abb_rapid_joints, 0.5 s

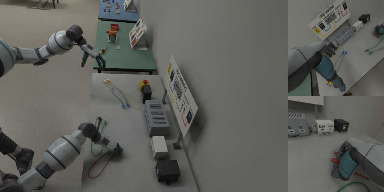R joints 59 16 -60 95 0 -79 97, 752 91 803, 23 32 -92, 88 -48 5, 13, tips 24 34 133, 26 82 135, 8 54 93. L joints 11 56 40 129 65 -95 14, 489 524 1106, 0 0 -100, -100 0 0, 119, tips 21 14 152, 30 -130 154, 6 -130 154. Torso joints 493. Base. Camera 858 -610 1885, 2 76 -65, 99 9 14
T_ROB_R: MoveAbsJ [58.9,16.1,-60.4,95.3,0.2,-79.0,97.0], vmax, fine, tool0;
T_ROB_R: g_MoveTo 13.2;
T_ROB_R: Set_thumb [24.3,34.4,133.3];
T_ROB_R: Set_index [26.1,81.7,134.5];
T_ROB_R: Set_middle [8.2,54.2,93.1];
T_ROB_L: MoveAbsJ [11.3,55.7,39.6,128.9,64.6,-94.8,13.9], vmax, fine, tool0;
T_ROB_L: g_MoveTo 119.0;
T_ROB_L: Set_thumb [21.4,13.5,151.9];
T_ROB_L: Set_index [29.9,-129.6,153.6];
T_ROB_L: Set_middle [5.8,-130.1,154.5];
Set_torso [492.8];
Set_base [0.0,0.0,0.0];

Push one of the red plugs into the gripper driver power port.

T_ROB_R: MoveAbsJ [58.4,15.9,-60.4,94.3,-0.2,-77.9,97.1], vmax, fine, tool0;
T_ROB_R: g_MoveTo 13.6;
T_ROB_R: Set_thumb [24.4,34.3,133.3];
T_ROB_R: Set_index [25.1,82.9,136.2];
T_ROB_R: Set_middle [8.7,54.2,93.0];
T_ROB_L: MoveAbsJ [11.5,55.8,39.4,128.7,64.6,-94.7,13.9], vmax, fine, tool0;
